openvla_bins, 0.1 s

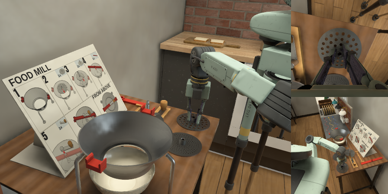R 190 79 949, -4 90 43, 96 15 -22, 21. Base. Camera 497, 4 -90 -44

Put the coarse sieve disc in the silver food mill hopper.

128 128 128 128 128 128 0 128 128 128
